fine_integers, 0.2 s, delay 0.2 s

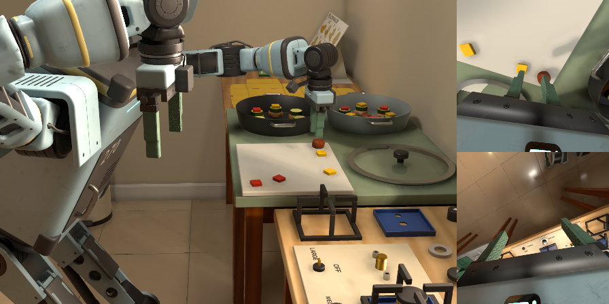R 339 -366 311, 0 0 -100, 0 100 0, 110. L 547 378 79, -1 0 -100, -35 94 0, 35. Base. Camera 606 -1213 629, -18 91 -36, 98 19 0
33867,-36557,31052,-3,31411,-11,11000,54739,37797,7941,5587,-30867,-30,3488,0,0,0

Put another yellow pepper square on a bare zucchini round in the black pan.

33869,-36547,31052,-3,31412,9,11000,56394,35548,5690,5766,-30839,-30,3488,-25,-3,3
